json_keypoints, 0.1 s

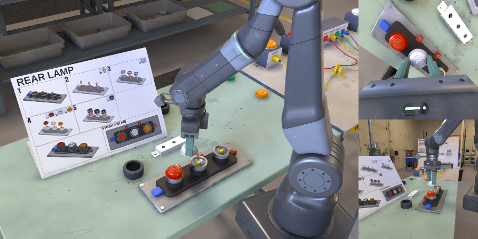R 335 196 975, 0 0 -100, 88 -48 0, 40. Base. Camera -429 561 1700, 74 -32 -60, -38 -92 2
{"arm": {"points": [334.4, 195.5, 1095.2, 308.2, 210.0, 975.2, 361.2, 181.4, 975.3]}, "base": [0.0, 0.0, 0.000]}

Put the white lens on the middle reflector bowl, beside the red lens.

{"arm": {"points": [325.3, 169.7, 1075.0, 301.5, 182.1, 955.0, 349.3, 156.2, 955.1]}}
